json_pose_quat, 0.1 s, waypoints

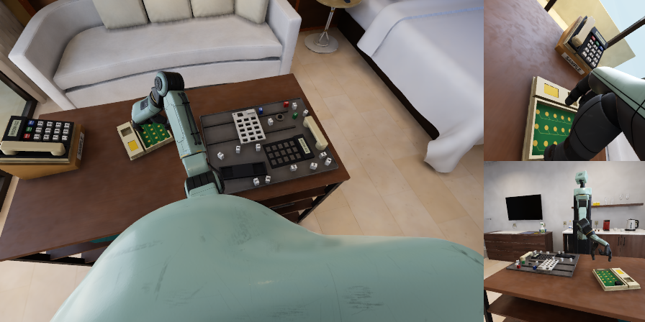R 709 127 908, 20 -1 -98, 22 97 4, 53, tips 20 8 148, 20 109 150, 8 52 89, -13 48 79. Base. Head -20 60. Camera 92 -23 1567, 46 -17 -87, -35 -94 0
{"arm": {"position": [0.709, 0.127, 0.908], "rotation": [0.100, 0.113, 0.989, 0.006], "gripper": 0.053, "thumb": [0.020, 0.008, 0.148], "index": [0.020, 0.109, 0.150], "middle": [0.008, 0.052, 0.089], "ring": [-0.013, 0.048, 0.079]}, "base": [0.000, 0.000, 0.000], "head": [-0.353, 1.055]}

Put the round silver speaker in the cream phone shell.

{"arm": {"position": [0.699, 0.037, 0.908], "rotation": [0.084, 0.295, 0.952, -0.013], "gripper": 0.036, "thumb": [0.021, 0.021, 0.132], "index": [0.020, 0.097, 0.143]}, "base": [0.000, 0.000, 0.001], "head": [-0.348, 1.055]}
